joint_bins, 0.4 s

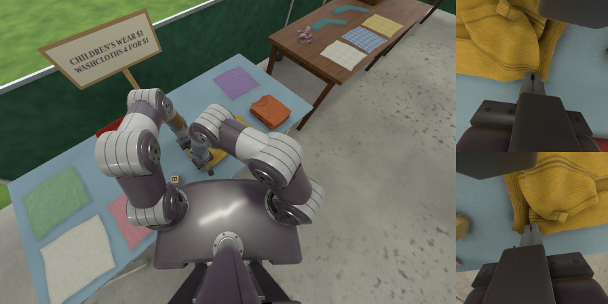R joints -53 42 42 82 -12 11 25, 304 115 42, 8 4 -100, 63 -78 2, 2. L joints 3 31 61 70 12 23 -155, 399 189 39, -7 -8 -99, -62 78 -2, 6. Torso joints 750. Base. Camera 2 -1 845, 42 -1 -91, -3 -100 0

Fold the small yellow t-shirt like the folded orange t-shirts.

140 107 120 150 157 134 88 0 120 111 118 138 119 145 146 17 128 128 128 128
